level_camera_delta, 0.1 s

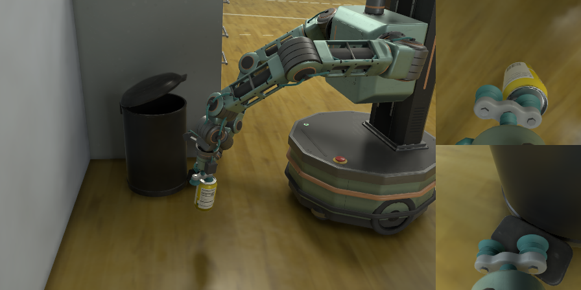R -66 948 1622, -55 66 -51, -69 -1 73, 40. L -37 741 1243, -13 98 11, 86 6 51, 0. Camera 982, 1 44 90, 100 -2 0

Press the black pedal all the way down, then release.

R503519504499500499500 L492462518504494507500
